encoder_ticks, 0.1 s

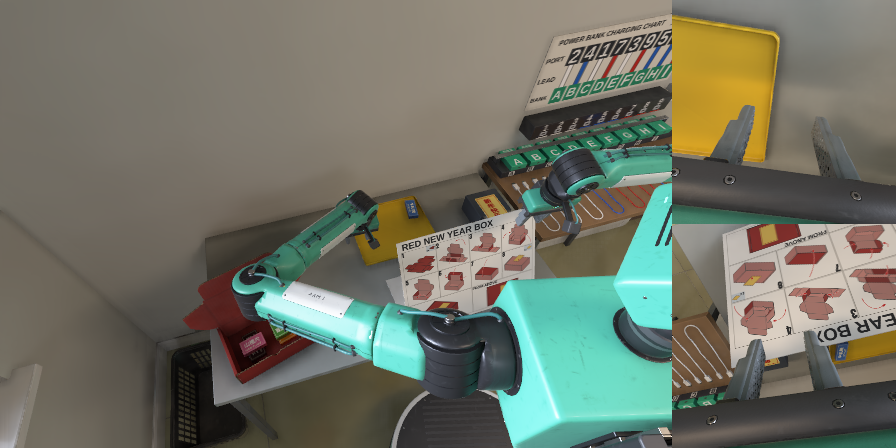R joints 94 27 -78 127 88 -99 90, 432 -45 1146, 22 3 -98, -15 99 -1, 37. L joints 62 64 -77 107 64 -75 58, 572 374 913, 21 5 -98, -21 98 0, 54. Torso joints 702. Base. Camera -135 406 1872, 63 3 -78, -2 -100 -5
3117,2357,1159,3495,3049,918,3077,37,2758,2772,1169,3271,2773,1193,2708,54,702,0,0,2048

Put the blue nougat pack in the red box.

3117,2357,1159,3495,3050,919,3077,37,2770,2659,1169,3199,2748,1164,2716,54,702,0,0,2048
